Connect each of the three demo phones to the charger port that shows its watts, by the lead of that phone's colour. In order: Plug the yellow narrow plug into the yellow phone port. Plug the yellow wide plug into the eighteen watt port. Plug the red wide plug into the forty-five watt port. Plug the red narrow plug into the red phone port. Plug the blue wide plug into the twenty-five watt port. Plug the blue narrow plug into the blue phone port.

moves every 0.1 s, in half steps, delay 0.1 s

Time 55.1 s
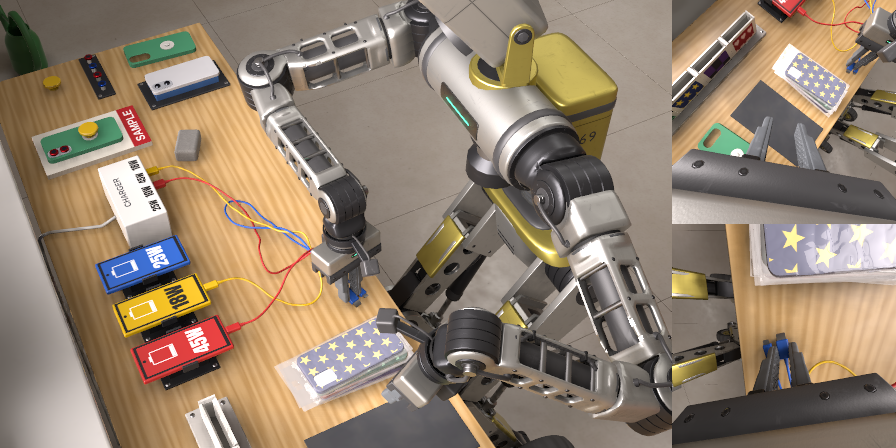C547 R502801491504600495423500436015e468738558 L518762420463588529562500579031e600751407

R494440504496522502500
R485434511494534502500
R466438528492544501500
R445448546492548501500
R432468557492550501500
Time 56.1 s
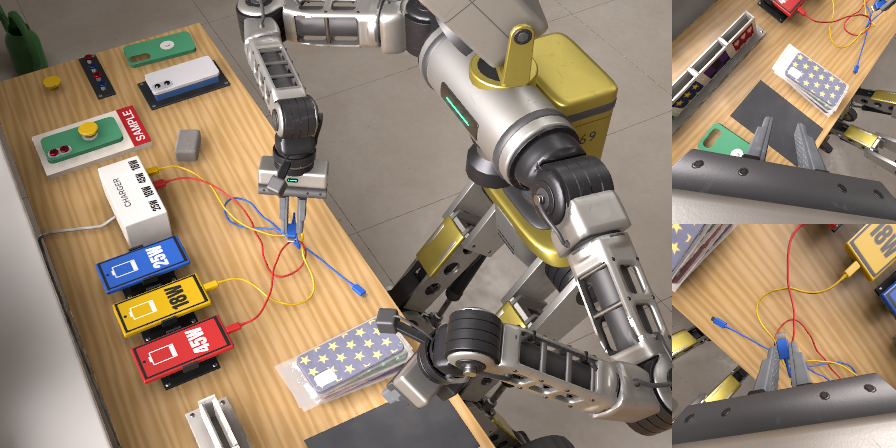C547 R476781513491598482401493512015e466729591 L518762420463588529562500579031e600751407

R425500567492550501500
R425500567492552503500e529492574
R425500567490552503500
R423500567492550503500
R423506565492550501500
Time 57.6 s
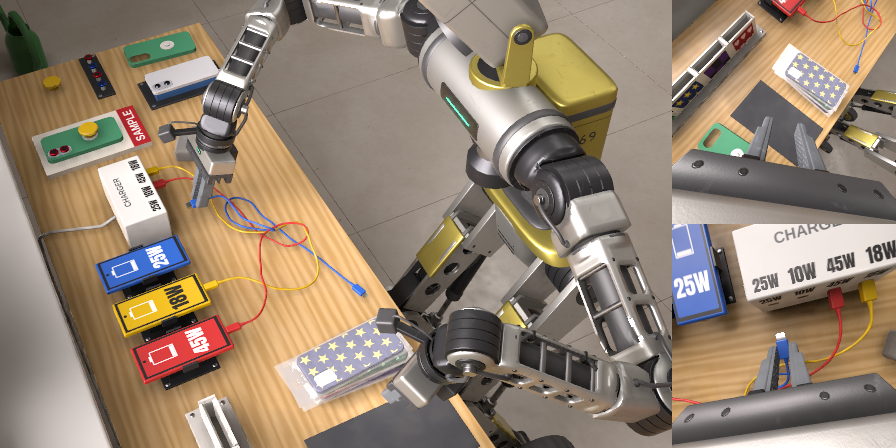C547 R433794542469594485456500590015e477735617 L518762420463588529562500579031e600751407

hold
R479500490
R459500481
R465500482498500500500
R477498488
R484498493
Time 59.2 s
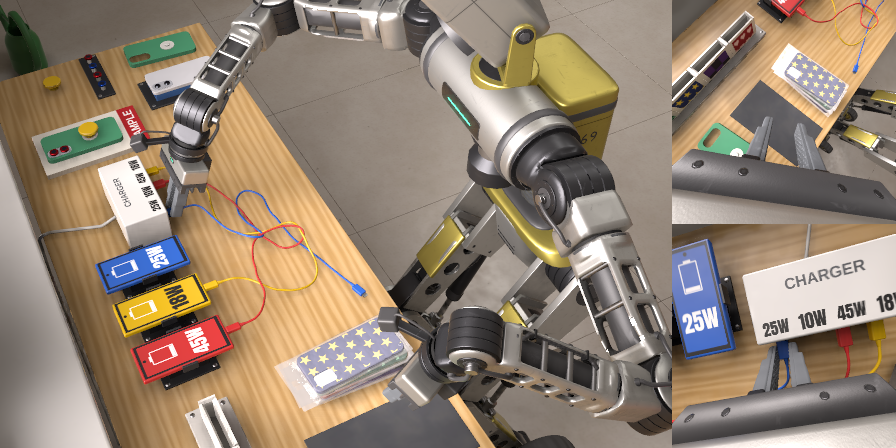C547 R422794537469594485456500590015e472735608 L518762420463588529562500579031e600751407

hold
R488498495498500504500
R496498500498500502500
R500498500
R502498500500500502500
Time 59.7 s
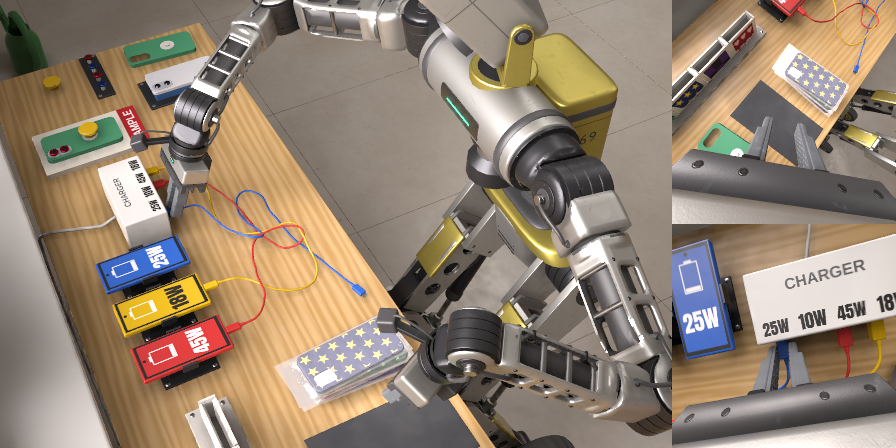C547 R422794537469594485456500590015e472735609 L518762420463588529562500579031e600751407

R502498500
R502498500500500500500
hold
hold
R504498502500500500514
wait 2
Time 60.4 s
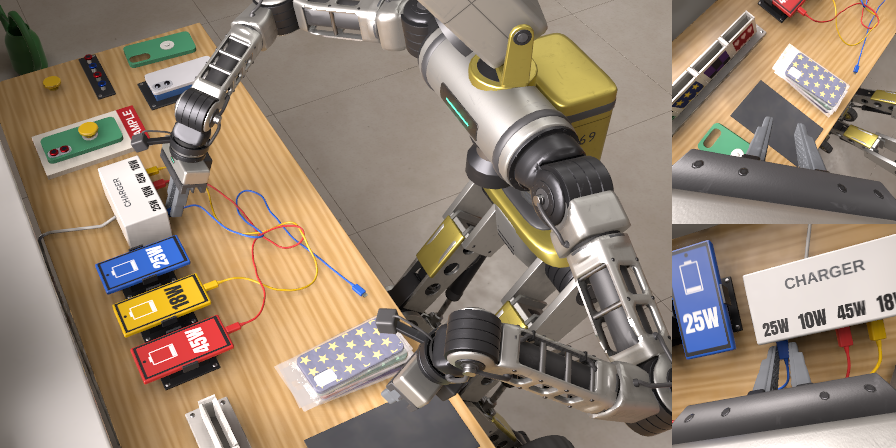C547 R422794537468594485456500590023e472735609 L518762420463588529562500579031e600751407

hold
hold
hold
R506480502500500500503
R516458505500498500500
R526450502500488500500
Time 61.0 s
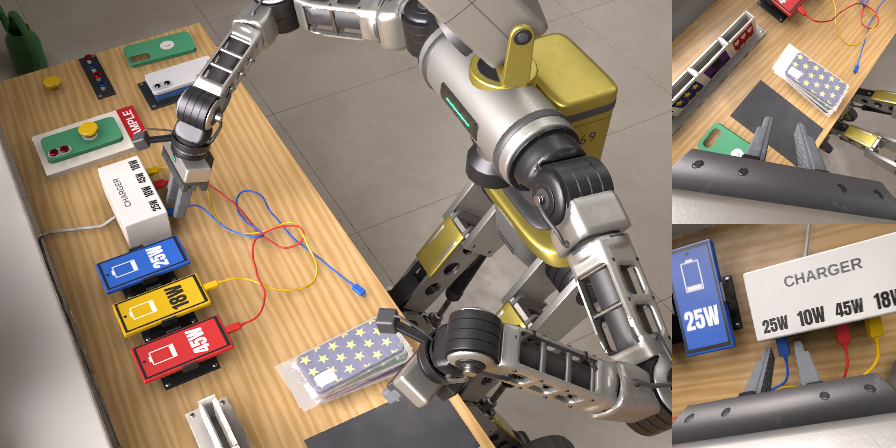C547 R424790537468594484456500590032e473733611 L518763420463588529562500579031e600751407

R536452495500476498500
R555458482500462498500
R572468471500452500500
R583482462500448500500
R585492454500448500500
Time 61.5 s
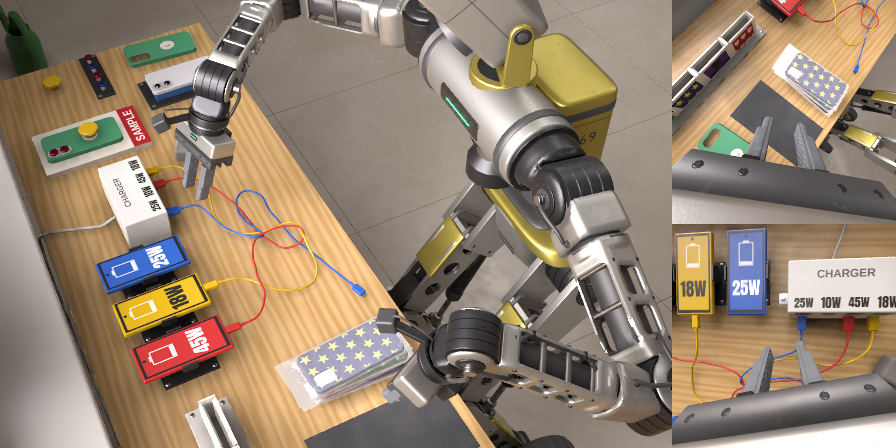C547 R436780534474594477433500574032e475730615 L518762420463588529562500579031e600751407

R588496450500448500500
R590500452500446498500
R587500454500446498500e488496477
R588500452500446498500
R588500452500448500500
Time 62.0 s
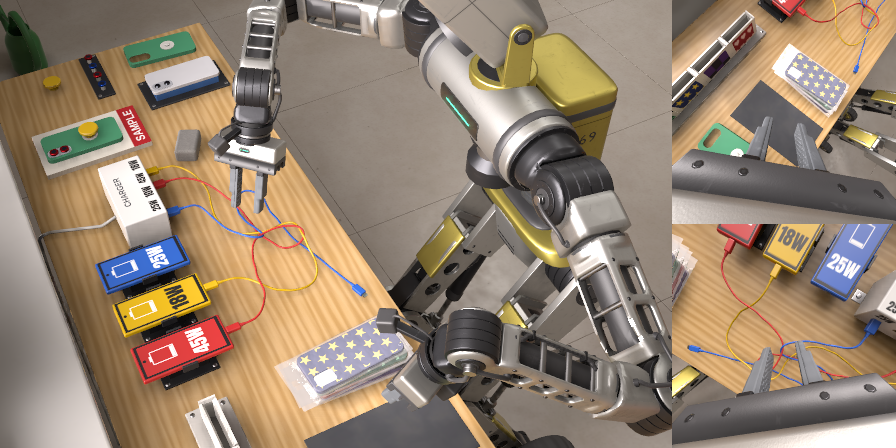C547 R461778521489594467405500531032e473730611 L518762420463588529562500579031e600751407

R587502454500448500500
R587500456500446498500
R587502456500446498500
R585514456500448500500
R581528458500448500500
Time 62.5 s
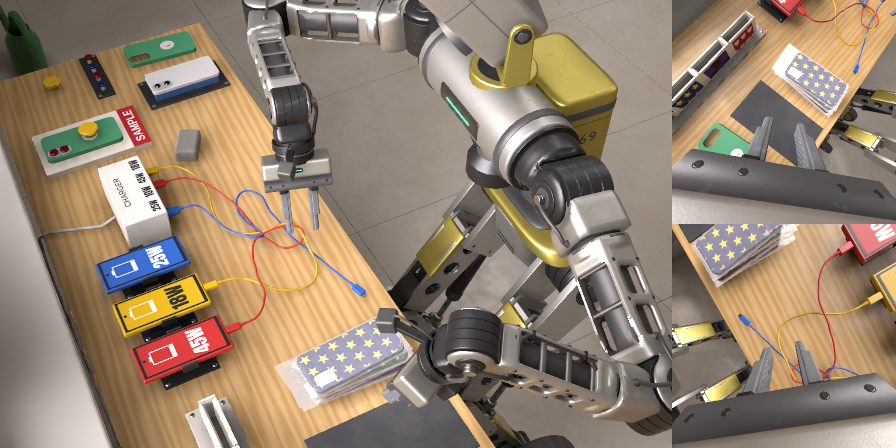C547 R485779508507594466402500480032e467731597 L518762420463588529562500579031e600751407

R569544461500448498500
R553556466498452498500e498528446
R536558476498462500500
R521552485500472500500
R511540491500484500500
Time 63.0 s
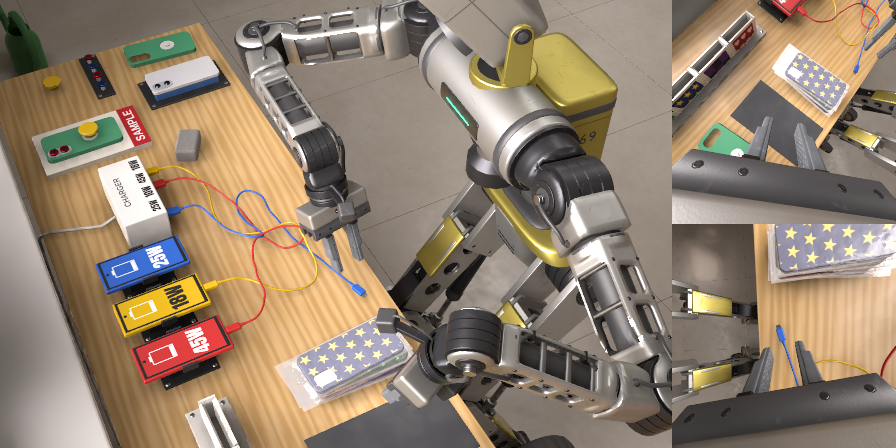C547 R502791498521594473421500439032e466738581 L518762420463588529562500579031e600751407

R507528492
R504514496
hold
hold
R502510498500500500500
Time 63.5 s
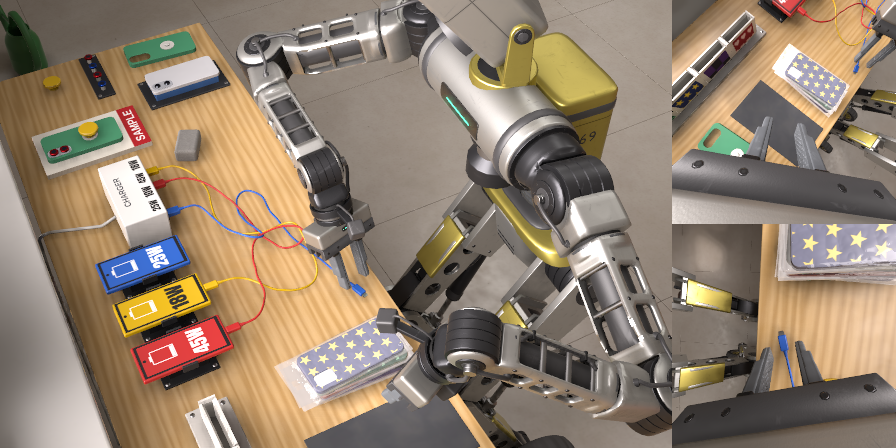C547 R504798496523594475426500433032e466742578 L518762420463588529562500579031e600751407

R504522496
R504522496500498500500
R502516496
R502510498
hold
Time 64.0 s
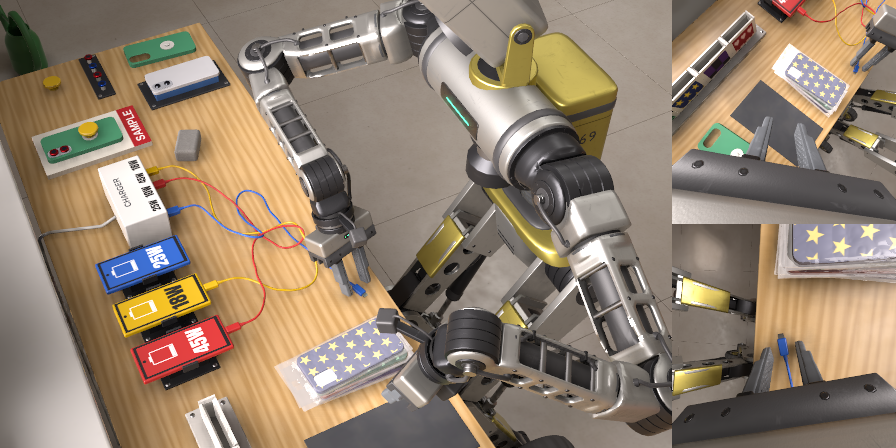C547 R505802496523594475426500432032e467745577 L518762420463588529562500579031e600751407

hold
R500498500500500500468
hold
hold
hold
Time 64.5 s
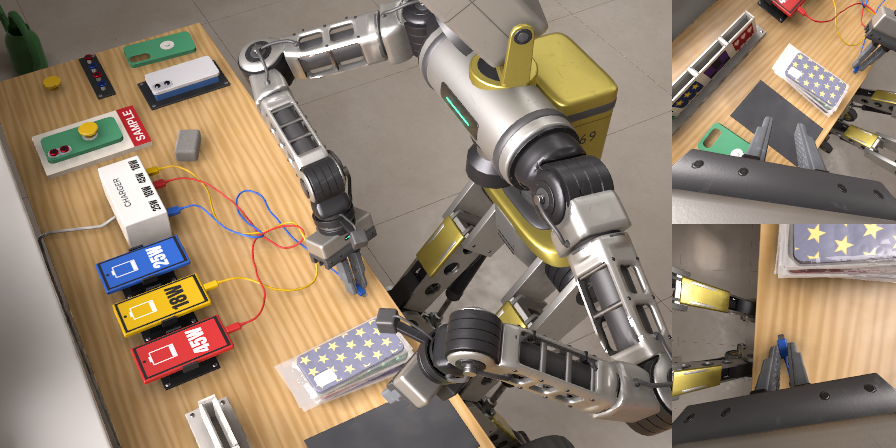C547 R505802496523594475426500432011e467745577 L518762420463588529562500579031e600751407

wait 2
R500482498500506500500
R498462498500512500500
R496448500500524500500
R492442501500536500500
R477438506500544500500
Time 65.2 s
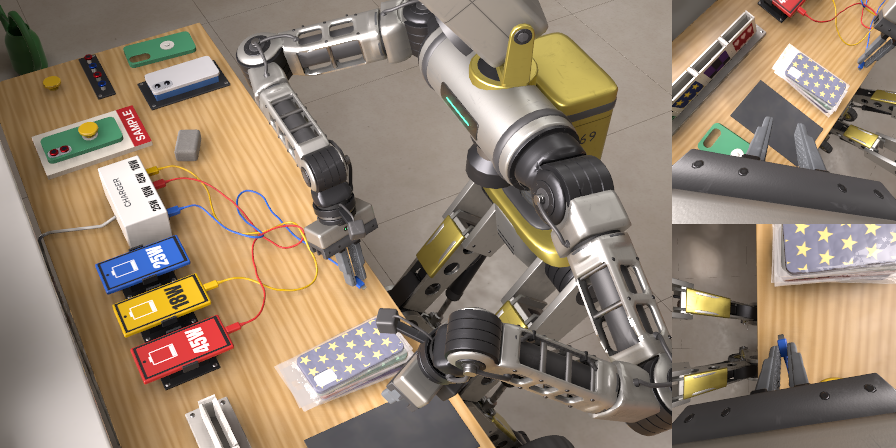C547 R505795495521594472420500440011e466741577 L518762420463588529562500579031e600751407

R461438513500550500500
R444450522500552500500
R432468527500552500500
R424484529502552500500
R422494531502552500500
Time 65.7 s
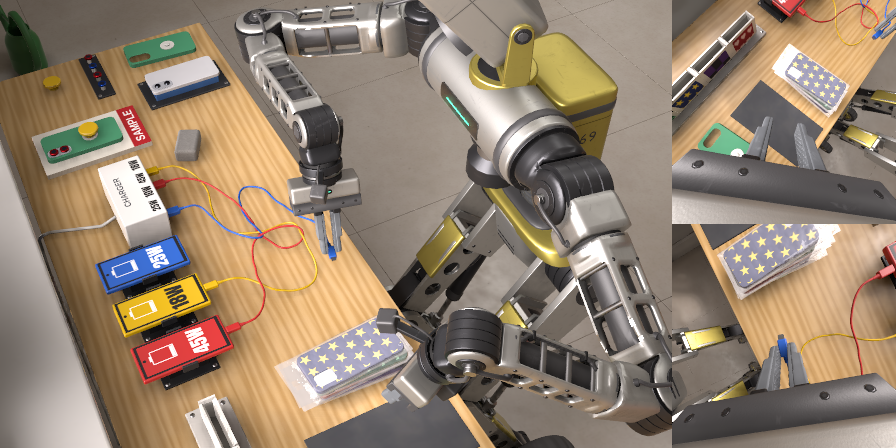C547 R493781500506594466401500483011e466734587 L518762420463588529562500579031e600751407

R422500533500552500500e509490543
R422500533500552500500e509492541
R421500535500552502500e510496535
R421502535500552502500e508498531
R421502535500552500500e506496523
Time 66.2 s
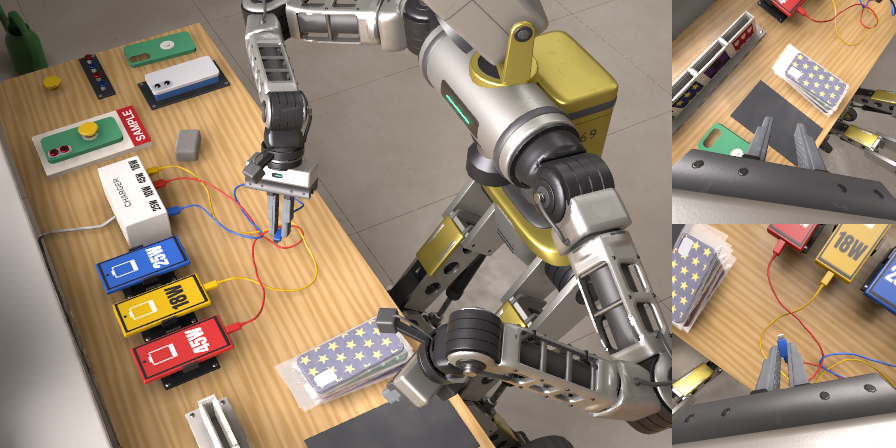C547 R471780509489594468406500533011e468732598 L518762420463588529562500579031e600751407

R424504533500552500500e505496514
R426510533502552500500
R428520531502552500500
R442536520500550502500
R459548507500544502500
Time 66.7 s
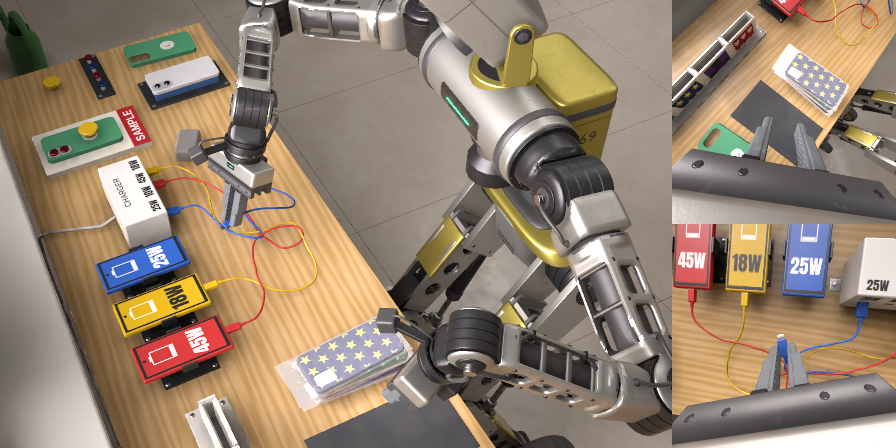C547 R449782518475594478434500575011e469732602 L518762420463588529562500579031e600751407

R470544496500530500500
R476534492500518500500
R481520491500510500500
R483506491
hold
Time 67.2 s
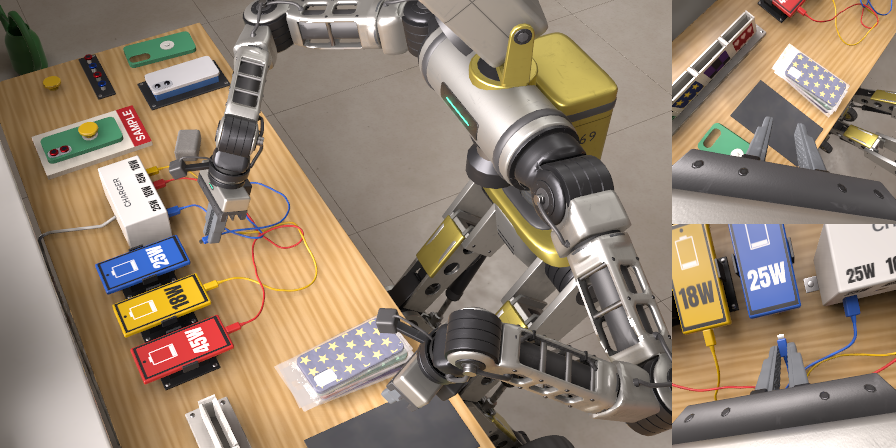C547 R441793518470594485456500590011e468737597 L518762420463588529562500579031e600751407

hold
R500500500
hold
R498500500
R488500493
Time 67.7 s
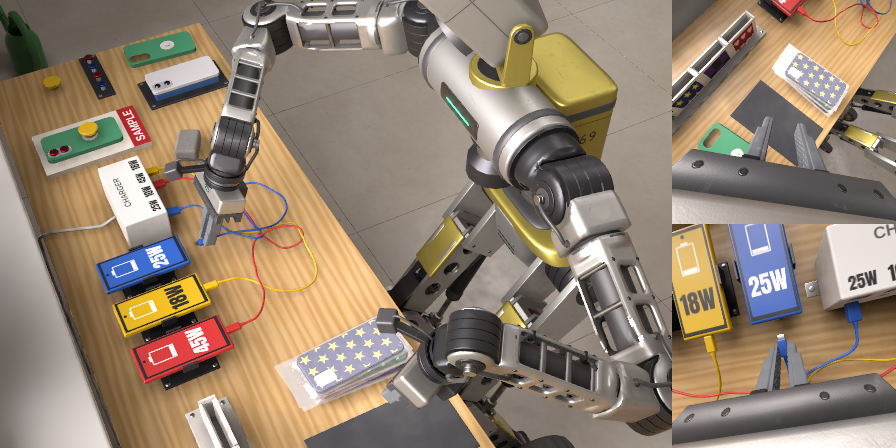C547 R439793517469594485456500590011e468737597 L518762420463588529562500579031e600751407

R479498488500498502500
R479498490
R486500493
R490500493
R490500495
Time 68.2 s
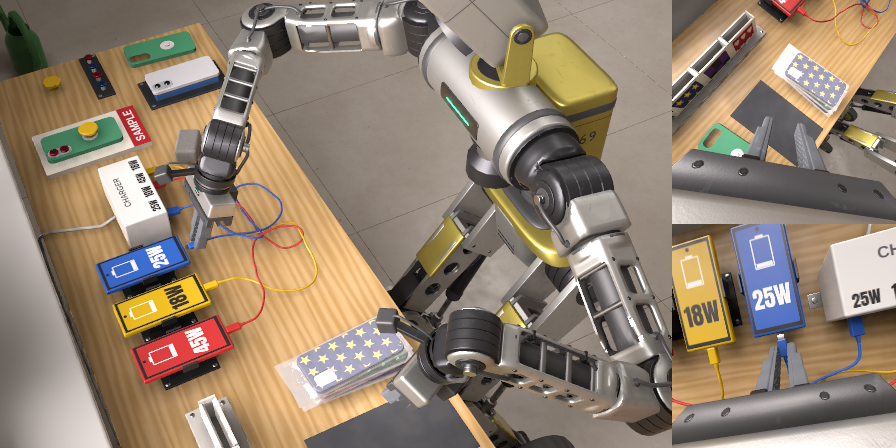C547 R435793515469594485456500590011e467737594 L518762420463588529562500579031e600751407

R486498495500500502500
R482498493498500504500
R477498490498502506500
R473498488495502508500
R477498488
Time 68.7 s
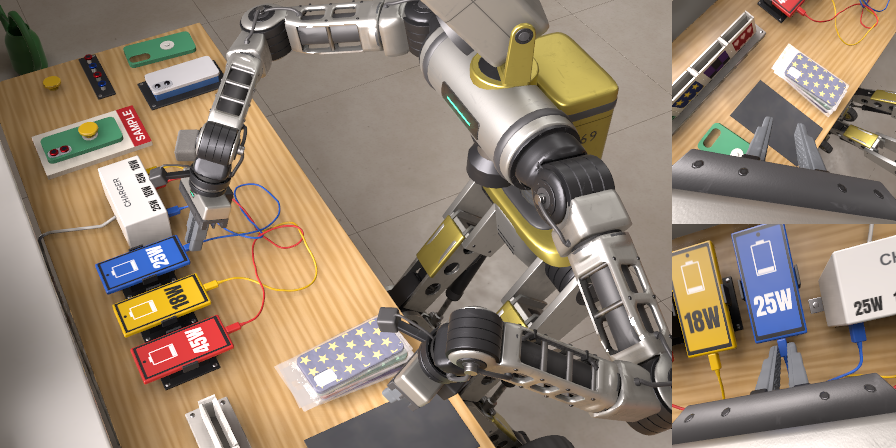C547 R433793514469594485456499590011e467737592 L518762420463588529562500579031e600751407

R479498491
hold
hold
R486498495498500504500
R496498498498500502500
R500498500498500502500
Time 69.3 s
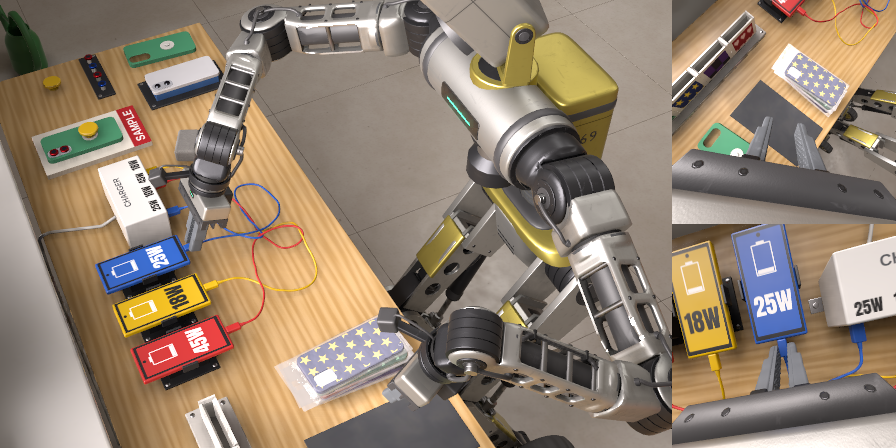C547 R433793514469594486456499590011e467737592 L518762420463588529562500579031e600751407

R502498500
hold
R502498500500500500500
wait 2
R502498502500500500518
hold
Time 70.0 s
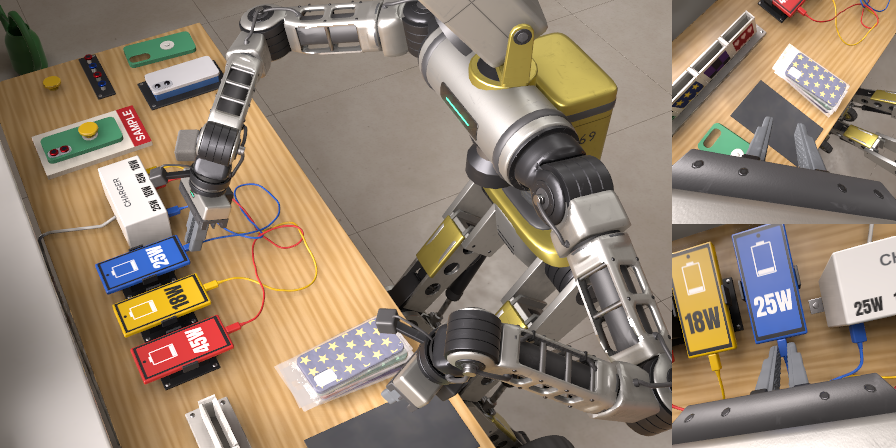C547 R433793514469594485456500590011e467737593 L518762420463588529562500579031e600751407

hold
R500500500
R504490502500500500503
R510470505
R517448519
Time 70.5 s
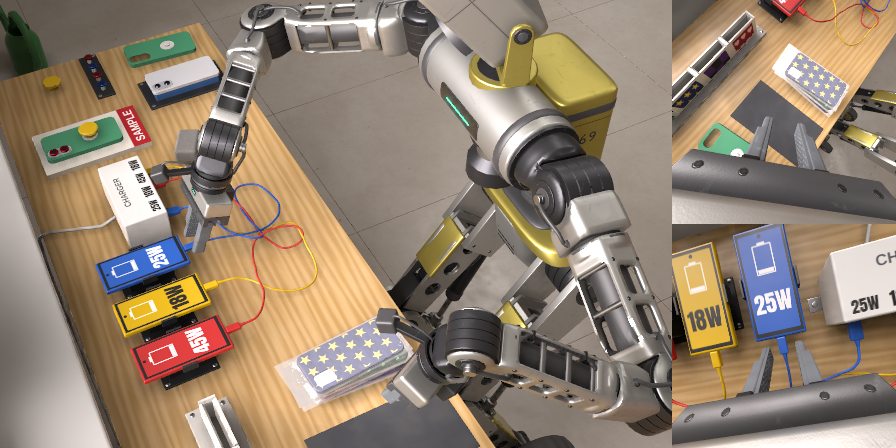C547 R435789515469594485456500590032e467736594 L518762420463588529562500579031e600751407

R521434542
R520432562e514460557
R517436575
R514444585
R512448591
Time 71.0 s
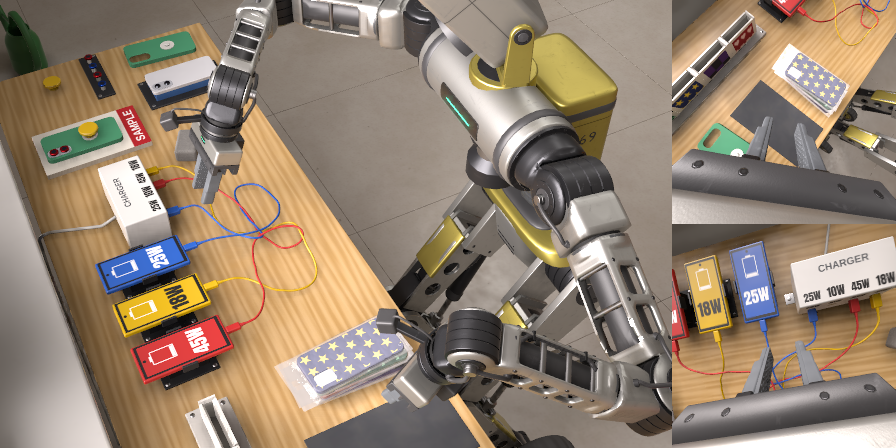C547 R440772532468594484456500590032e473727611 L518762420463588529562500579031e600751407

R512450591
R512450591
R510454581
R507462567
R505476544
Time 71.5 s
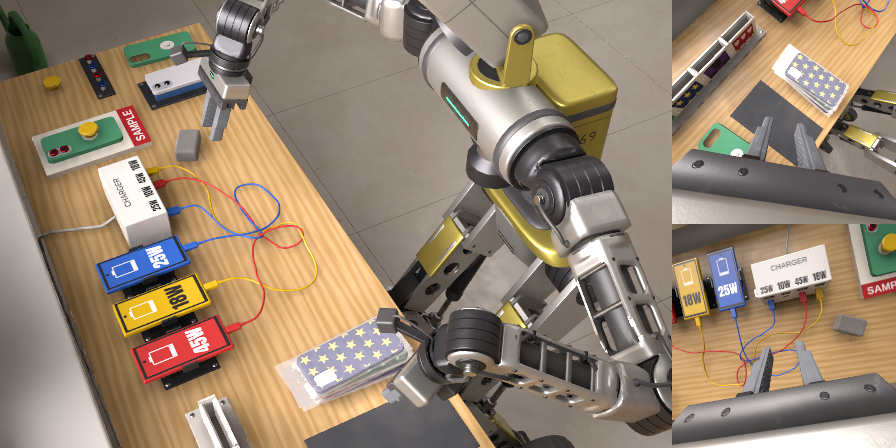C547 R442760554468594484456500590032e483724627 L518762420463588529562500579031e600751407

R503490518
hold
hold
hold
hold
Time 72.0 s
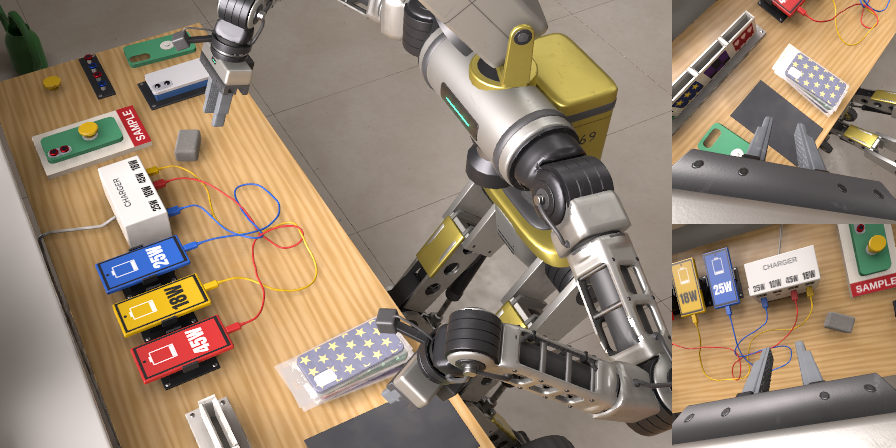C547 R443757558469594485456500590032e487723631 L518762420463588529562500579031e600751407

hold
hold
hold
hold
hold
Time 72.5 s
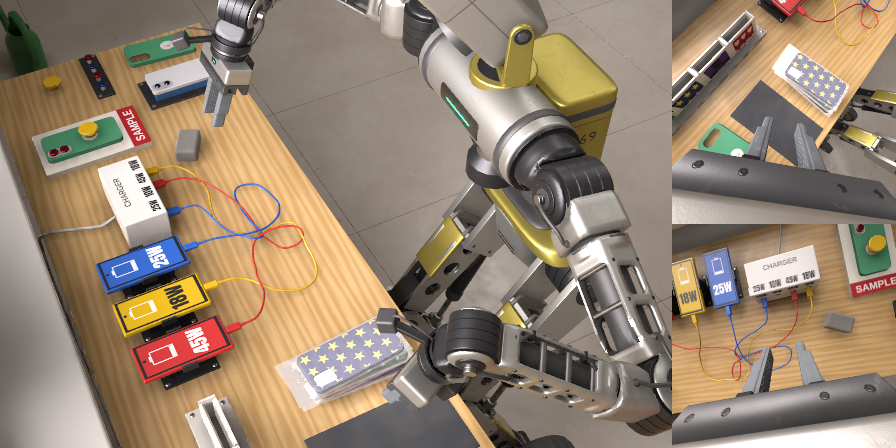C547 R443757558469594485456500590032e487723631 L518762420463588529562500579031e600751407

done
